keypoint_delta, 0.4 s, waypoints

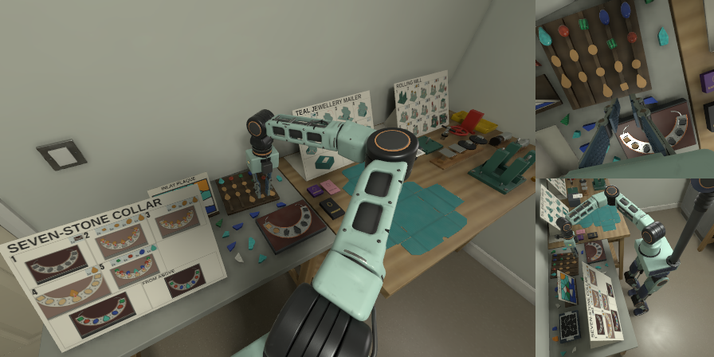R -18 625 600, 0 100 -1, 93 0 38, 24. Base. Head -29 43. Camera 1557, 0 68 73, 100 0 0

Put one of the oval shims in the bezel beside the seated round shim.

R480512559499501507502501497 B500500500
